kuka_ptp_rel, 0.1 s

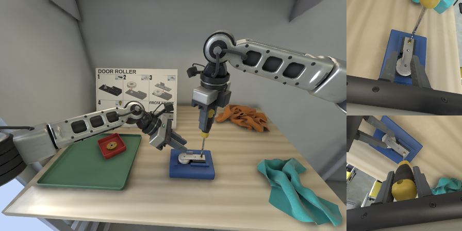R joints 96 41 -81 101 -84 102 -157, 443 -169 213, 1 -1 -100, 60 -80 1, 33. L joints 77 15 -89 73 -59 53 -62, 469 -106 99, -17 -75 -64, -98 21 0, 25. Torso joints 359. Base. Head -9 34. Camera 126 -14 470, 81 -13 -57, -16 -99 0

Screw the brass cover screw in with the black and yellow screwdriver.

R: PTP_REL {A1 0.01, A2 0.18, A3 -0.01, A4 0.10, A5 0.09, A6 -0.29, A7 11.65}
R: GRIP(23.0)
